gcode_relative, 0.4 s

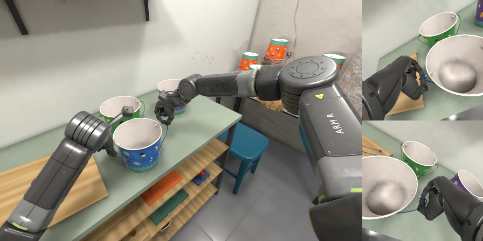R 625 -193 127, -6 20 -98, 95 31 0, 0, tips 18 36 105, 19 56 107, 7 45 62, -10 43 56, -22 42 51. L 549 14 127, 7 -19 -98, -94 -34 0, 0, tips 18 -35 106, 19 -56 108, 7 -45 63, -11 -43 55, -22 -42 51. Base. Camera 90 -37 566, 72 -32 -61, -40 -92 1

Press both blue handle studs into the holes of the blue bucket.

T1 G91 G1 X0.3 Y0.1 Z-0.8 A0.0 B0.0 C0.0 S0.4
T2 G91 G1 X0.4 Y0.1 Z-0.2 A0.0 B0.0 C0.0 S0.5
